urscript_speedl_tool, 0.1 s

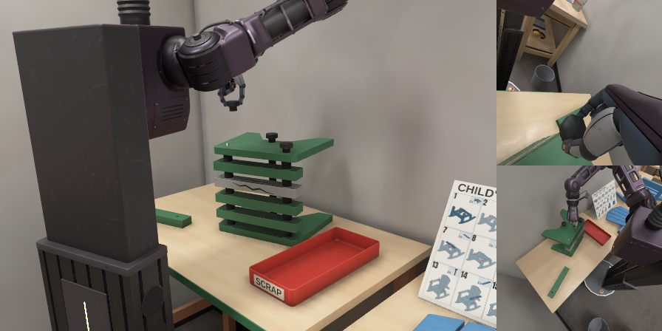R -49 132 1204, 8 100 1, -100 8 6, 18, tips 13 18 105, 13 60 105, 6 38 52, -9 36 47, -18 35 42. Base. Camera 1290, -1 26 97, 100 4 0

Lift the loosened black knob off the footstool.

speedl(in_tool([0.002, -0.161, -0.028, -0.04, 0.18, 2.06]), a=5)
rq_move(246)
set_thumb([0.000, 0.000, 0.000])
set_index([0.000, 0.000, 0.000])
set_middle([0.000, 0.000, 0.000])
set_ring([0.000, 0.000, 0.000])
set_little([0.000, 0.000, 0.000])
set_base([0.000, 0.000, 0.00])
